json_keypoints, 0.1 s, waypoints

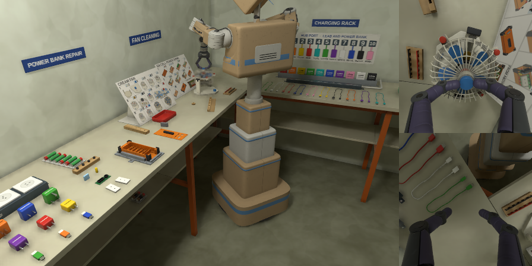R 310 -281 1047, 0 0 -100, 1 100 0, 52, tips 0 -35 146, 0 34 147. L 489 148 1036, 5 2 -100, 64 77 5, 21, tips 0 21 130, 0 -17 130. Base. Camera -1498 1083 1587, 82 -36 -46, -42 -91 -4
{"right": {"points": [310.7, -280.5, 1166.8, 310.1, -316.8, 1046.8, 310.9, -244.6, 1046.7], "thumb": [0.0, -34.7, 146.3], "index": [0.0, 34.1, 146.8]}, "left": {"points": [482.4, 146.5, 1155.4, 501.9, 164.2, 1036.6, 475.6, 132.6, 1034.7], "thumb": [0.0, 21.1, 130.2], "index": [0.0, -16.7, 130.2]}, "base": [0.0, 0.0, 0.000]}

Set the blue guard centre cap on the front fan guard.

{"right": {"points": [311.0, -281.6, 1166.6, 310.1, -317.3, 1046.5, 311.1, -245.1, 1046.7], "thumb": [0.0, -34.5, 146.3], "index": [0.0, 34.3, 147.0]}, "left": {"points": [482.7, 146.5, 1155.9, 505.6, 168.3, 1037.3, 472.4, 128.5, 1034.9], "thumb": [0.0, 26.6, 129.9], "index": [0.0, -22.6, 130.2]}}
